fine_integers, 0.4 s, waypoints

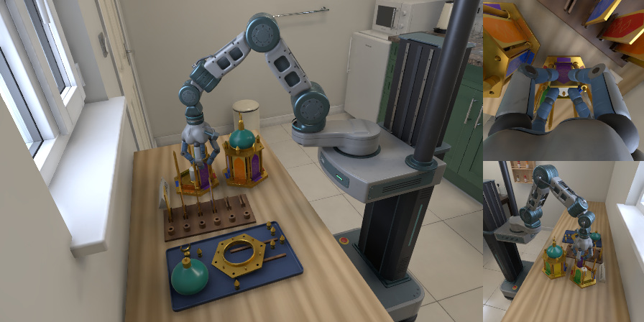R 574 -179 127, 0 0 -100, 96 -26 0, 32, tips 0 -26 157, 25 0 157, 0 25 157, -25 0 157. Base. Camera 664 800 730, -20 -82 -54, -96 28 -7
57354,-17925,12659,-24949,-19067,-12,3197,0,-2575,15668,2500,0,15693,0,2522,15682,-2513,0,15698,0,0,0

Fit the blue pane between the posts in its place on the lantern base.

57349,-17311,15903,-24949,-19069,-13,3278,0,-2583,15690,2630,0,15723,0,2604,15711,-2594,0,15727,-6,0,6
